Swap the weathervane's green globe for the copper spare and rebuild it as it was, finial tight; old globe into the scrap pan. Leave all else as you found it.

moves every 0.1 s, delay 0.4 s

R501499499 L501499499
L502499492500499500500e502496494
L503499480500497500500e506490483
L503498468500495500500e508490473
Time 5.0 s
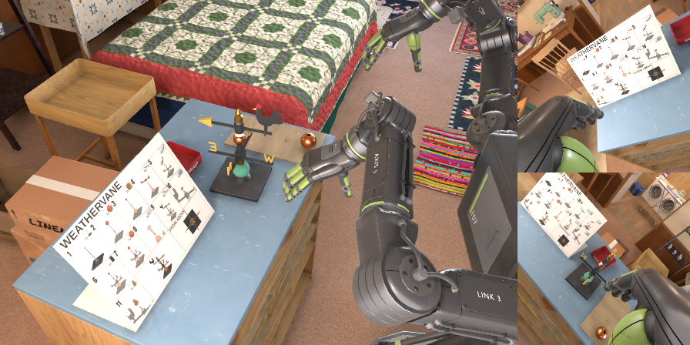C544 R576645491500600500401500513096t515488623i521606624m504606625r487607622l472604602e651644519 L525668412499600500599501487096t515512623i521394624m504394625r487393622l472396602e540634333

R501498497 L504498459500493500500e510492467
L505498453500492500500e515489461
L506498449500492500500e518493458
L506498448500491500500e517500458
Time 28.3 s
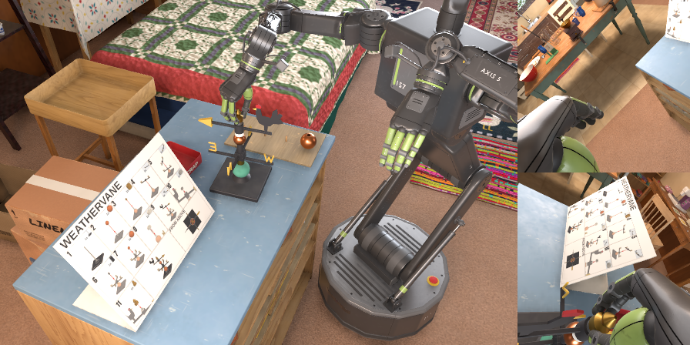C544 R482701519500600500424501434016t516532624i524562625m506564625r490542556l478541551e516669609 L572667441500600499561501580096t515512623i521394624m504394625r487393622l472396602e643631410

R501497500500490500500
R501497501500489501500
R501497501500492501500
R501497501500496500500
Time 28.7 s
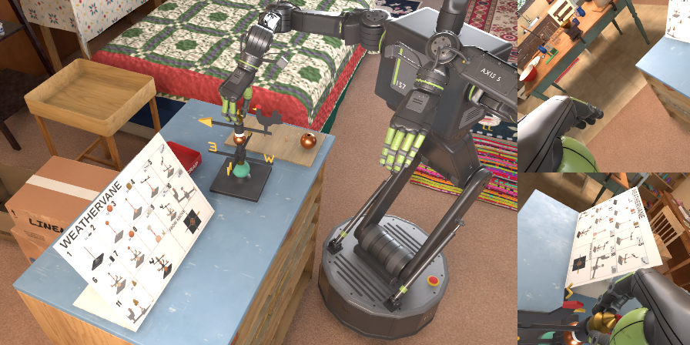C544 R482701519500600500432500426016t516532624i524562625m506564625r490542556l478541551e517669610 L572667441500600499561501580096t515512623i521394624m504394625r487393622l472396602e643631410

hold
hold
R501497500t500519493i498489496m500491496
Rt500506498i499497499m500497499
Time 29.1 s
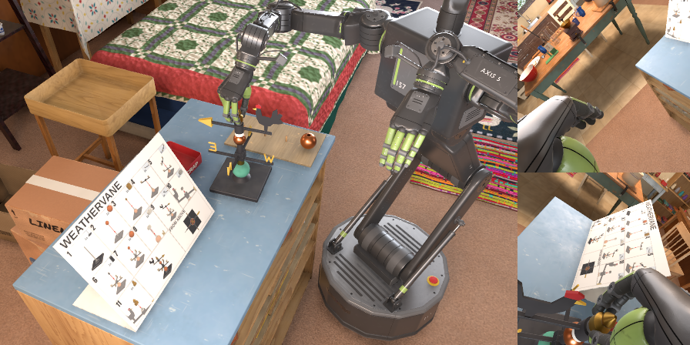C544 R482701520500600500441500419016t515532624i524562626m506564625r490542556l478541551e517670610 L572667441500600499561501580096t515512623i521394624m504394625r487393622l472396602e643631410

R501497499t500499500i500501500m500501500
Rt500497500i500503500m500503500
R502498499t500495500i500506500m500505500
R503499499t500493500i500509500m500508500r500499504l500499504
R508500496i500506500m500504500l500499503
R511500492t500497500i500502500m500501500r500497504l501498504
R507499488r500499505l501499504
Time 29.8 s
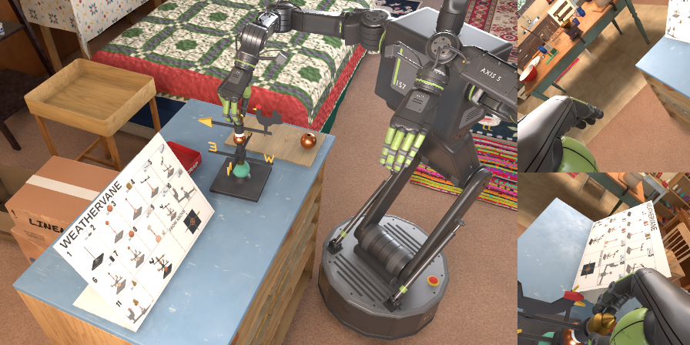C544 R482701519500600500441500419021t515529624i524564626m506565625r490542556l478541551e517669610 L572667441500600499561501580096t515512623i521394624m504394625r487393622l472396602e643631410

R500499487r500499505l501499504
R494499492500501500500r500501503l500500504
R491499500r500500502l500500502
R489499507
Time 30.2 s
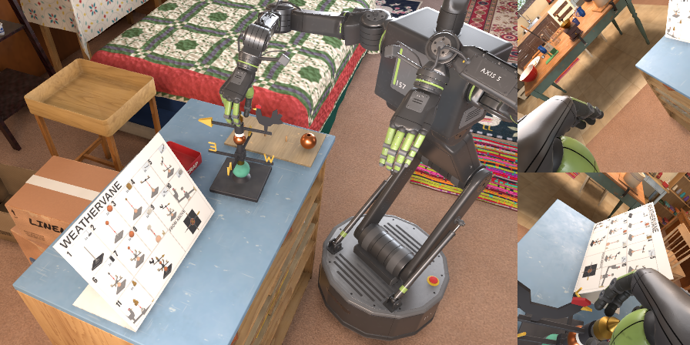C544 R484701517500600500441500419034t515523624i524571626m506571625r490541560l478540555e516670609 L572667441500600499561501580096t515512623i521394624m504394625r487393622l472396602e643631410

R488499511t498502500r500500501
R486499511500501501500t494503500r500500501
R484499510t491505499
R489499512500501500500t491509499
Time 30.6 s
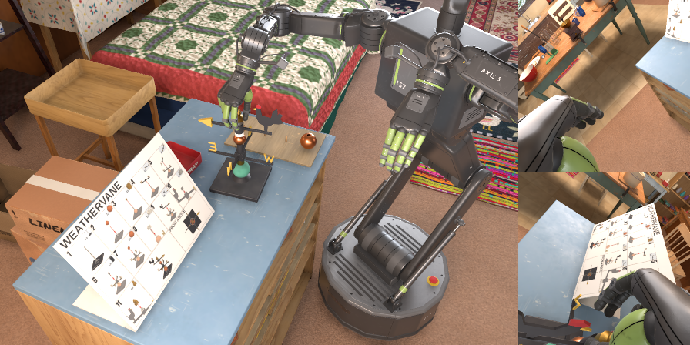C544 R482701514500600500441501419034t517522624i524570626m506570625r490541565l478539559e515670605 L572667441500600499561501580096t515512623i521394624m504394625r487393622l472396602e643631410

R499499514t494510498
R509499516t500503500
R515498516t502499500
R515498509500501501500
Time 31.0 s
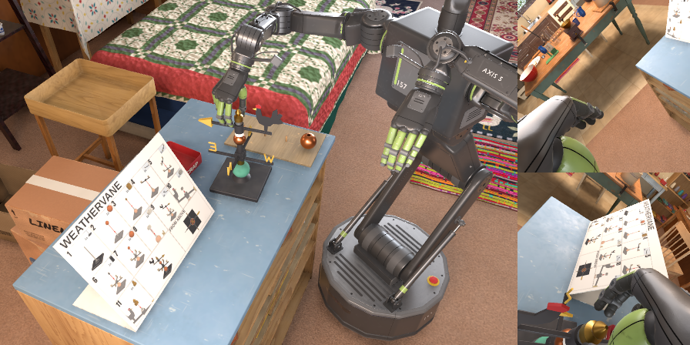C544 R477701519500600500440500420036t515520625i524570626m506570625r490540566l478539559e516670608 L572667441500600499561501580096t515512623i521394624m504394625r487393622l472396602e643631410

R514498501t502498500
R514499493500500499500i500495499
R516499489i500492498
R519499490i500489498
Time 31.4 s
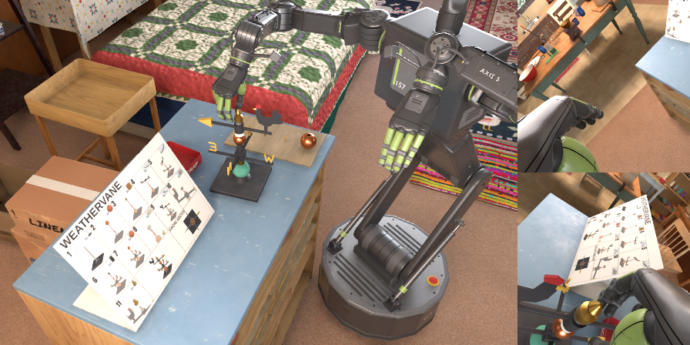C544 R480701525500600500439500420032t513525624i524573626m506570625r490540566l479539559e519669614 L572667441500600499561501580096t515512623i521394624m504394625r487393622l472396602e643631410

R519499492500500500500i500489498
R512499489i500490499m501493499
R502499486i500498500m501489498
R494499484i500503501m500490498
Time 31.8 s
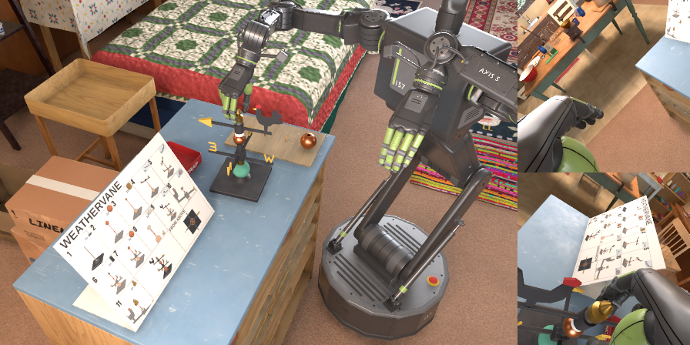C544 R484701522500600500438500421036t515523624i524576626m506574626r490540566l479539559e518670613 L572667441500600499561500580096t515512623i521394624m504394625r487393622l472396602e643631410

R489500485500501500500m500496499
R487500491i500503501m500501500
R488499500
R490498507i500501500m500503500e501496503
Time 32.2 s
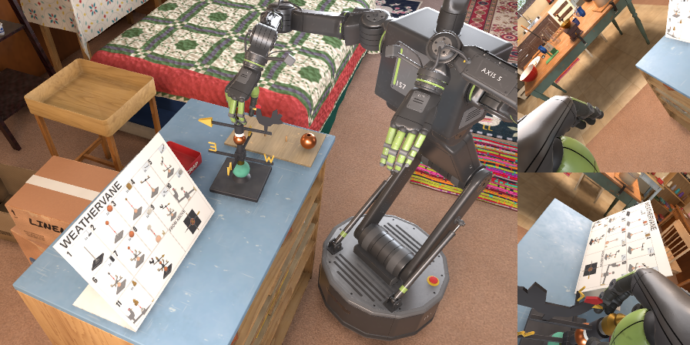C544 R487701517500600500438500421029t515523624i524566625m507570625r490540566l479539559e516671608 L572667441500600499561501580096t515512623i521394624m504394625r487393622l472396602e643631410

R489498511500501500500
R486498512t494502500m500501500
R484499511500501501500t491505499
R490499512t491509499
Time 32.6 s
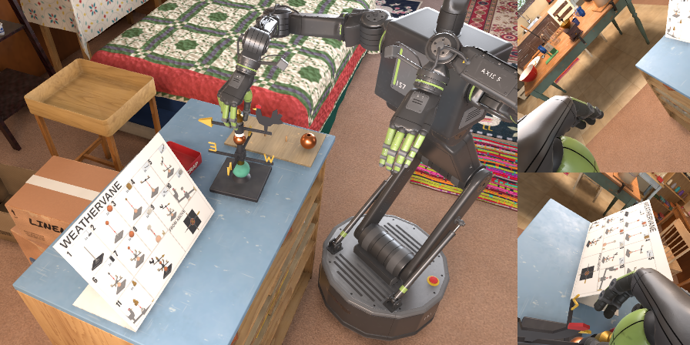C544 R482701514500600500438500422033t519521624i524570626m506569625r490540566l479539559e515670606 L572667441500600500561501580096t515512623i521394624m504394625r487393622l472396602e643631410

R500499514t494510498
R510499516t500503500
R515498515t503499500
R516498508500501500500
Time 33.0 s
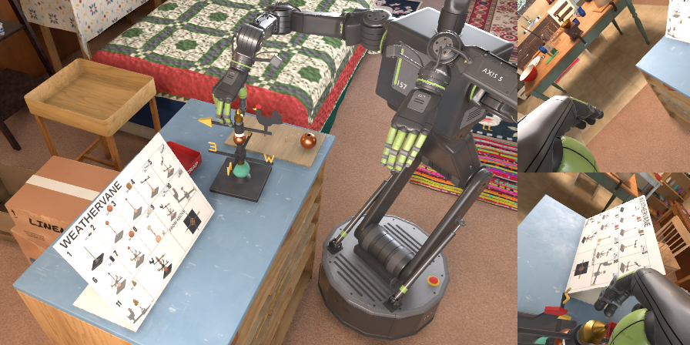C544 R477701519500600500436500423036t514520625i524570625m506571625r490540566l479539559e516670608 L572667441500600499561501580096t515512623i521394624m504394625r487393622l472396602e643631410

R514499500
R514499493i500495499
R516499489i501492499
R518499489i501489498
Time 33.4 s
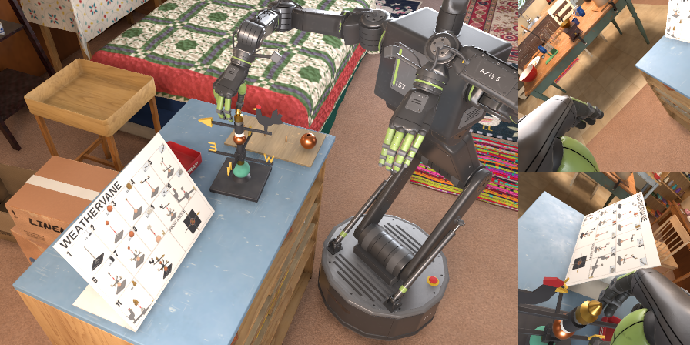C544 R480701525500600500436500423032t514525624i524573626m506571625r490540566l479539559e519669614 L572667441500600499561501580096t515512623i521394624m504394625r487393622l472396602e643631410

R518499490500500500500i500488498
R512500489i499491498m500494499
R503500487501500499500i499499500m500490498
R494499484i500503501m500490498
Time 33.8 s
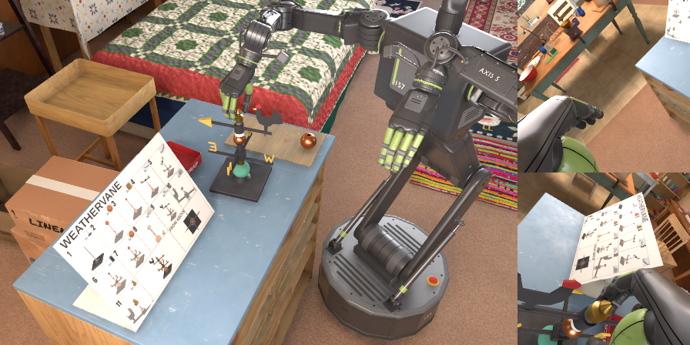C544 R484701522500600500435500424036t515524624i524576626m506574626r490540566l479539559e518669613 L572667441500600499561500580096t515512623i521394624m504394625r487393622l472396602e643631410

R488499484500501500500
R487499492i500503501m500501500
R488499501
R490498508
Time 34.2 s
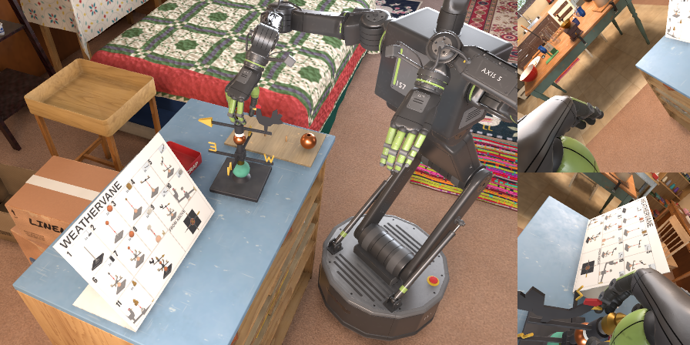C544 R487701518500600500435500424031t515524624i524566624m506572626r490540566l479539559e516670609 L572667441500600499561501580096t515512623i521394624m504394625r487393622l472396602e643631410

R489498512t497501500
R486499512500501500500t494502500
R485499511t491505500
R491500512500501501500t491509499
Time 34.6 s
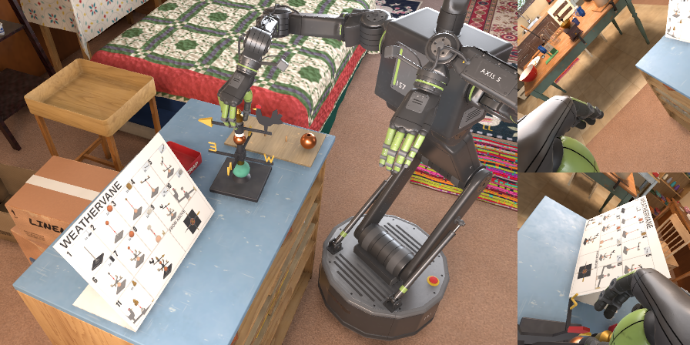C544 R482701514500600500434500424032t518522624i524570625m506569625r490540566l479539559e514671605 L572667441500600500561500580096t515512623i521394624m504394625r487393622l472396602e643631410

R501499514t494510499
R510499516t500503499
R516498515t503499500e509494518
R516498508500501500500
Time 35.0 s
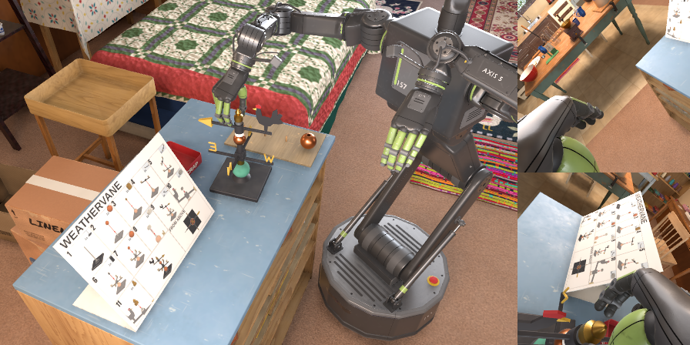C544 R477700519500600500433500425035t514520625i524570625m506570625r490540566l479539559e516670608 L572667441500600499561501580096t515512623i521394624m504394625r487393622l472396602e643631410

R513498499
R513499492i500495499
R516499488i501492499
R518499488i501490498
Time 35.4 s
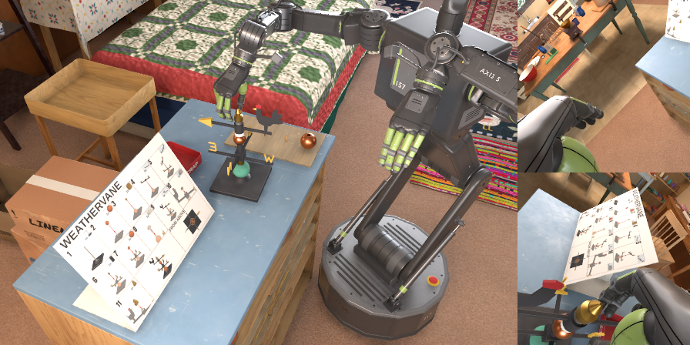C544 R480701525500600500433500425030t513525624i524570626m506570625r490540566l479539559e519669614 L572667441500600499561501580096t515512623i521394624m504394625r487393622l472396602e643631410

R518499490500500499500i501488498
R512499488i500490498m501494499
R502499486i500497500m501490498
R493499485i499503501m500490498
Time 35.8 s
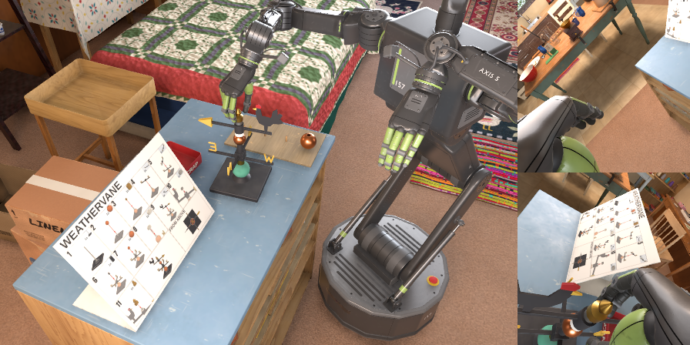C544 R484701522499600500432500427036t515524624i524576626m506573626r490540566l479539559e518669612 L572667441500600499561500580096t515512623i521394624m504394625r487393622l472396602e643631410

R488499485500501500500m500496499
R487499492i500504501m500501501
R488499501
R490499508
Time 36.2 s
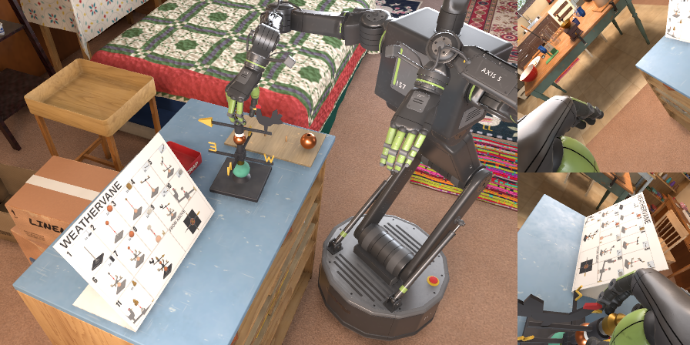C544 R487700517500600500432500427029t515524624i524566624m506570625r490540566l479539559e515670607 L572667441500600499561501580096t515512623i521394624m504394625r487393622l472396602e643631410

R490499512500501501500m500501500
R487499513t494502500
R485499513t491504499
R490499514t490508499
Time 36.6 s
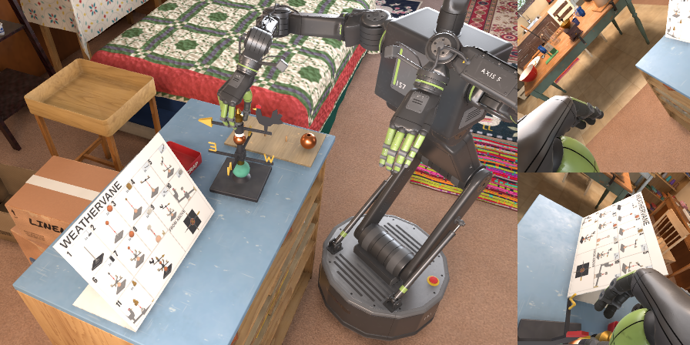C544 R482701514501600500431501427032t517522625i524570626m506569625r490540566l479539559e514670604 L572667441500600499561501580096t515512623i521394624m504394625r487393622l472396602e643631410

R501499512t493510498
R514499504500501500500t500503500
R520498495t503500500
R515498493t504498501
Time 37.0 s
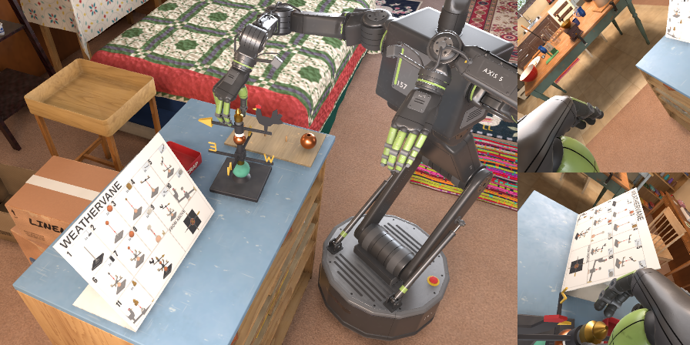C544 R477700519500600500431500428036t515519625i524570626m506570625r490540566l479539559e516670608 L572667441500600499561501580096t515512623i521394624m504394625r487393622l472396602e643631410

hold
Rt501499500
hold
hold
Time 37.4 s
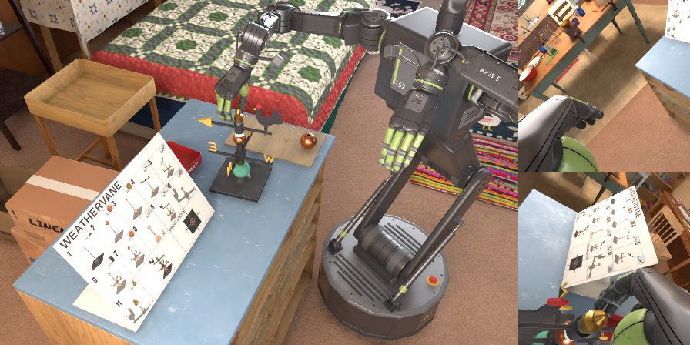C544 R482700520500600500430500429031t514525624i524570626m506570625r490540566l479539559e516670609 L572667441500600499561501580096t515512623i521394624m504394625r487393622l472396602e643631410

R502499501
R505499498
R510499492
R509499487
